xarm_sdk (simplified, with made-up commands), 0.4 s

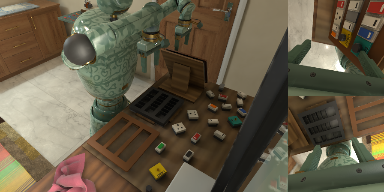R 407 -92 314, 0 0 -100, -7 -100 0, 70. L 364 286 250, 0 0 -100, 0 -100 0, 110. Base. Camera 814 -682 740, -46 62 -64, 80 60 -1
right.set_servo_cartesian([407.1, -92.3, 314.2, 180.0, 0.1, -3.9])
right.set_gripper_position(541)
left.set_servo_cartesian([363.5, 286.1, 249.7, 180.0, 0.0, 0.1])
left.set_gripper_position(850)
base.move(0.0, 0.0, 0.0)

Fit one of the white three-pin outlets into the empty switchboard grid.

right.set_servo_cartesian([461.9, -57.6, 252.1, 180.3, -0.1, -17.7])
right.set_gripper_position(442)
left.set_servo_cartesian([363.4, 286.4, 249.9, 180.0, 0.0, 0.1])
